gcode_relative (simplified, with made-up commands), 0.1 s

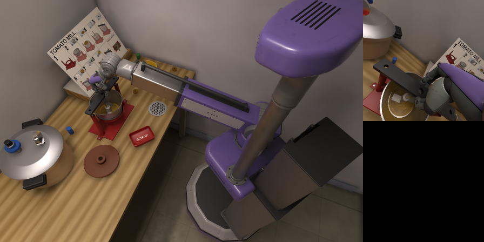R 603 480 222, -7 -2 -100, 83 56 -6, 28, tips 15 24 122, 23 66 123, 6 67 123, -8 29 64, -17 31 57. Base. Camera -187 559 1069, 45 -31 -84, -55 -84 2

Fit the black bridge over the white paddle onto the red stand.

G91 G1 X0.3 Y-0.3 Z-2.1 A0.0 B0.0 C0.0 S12.8
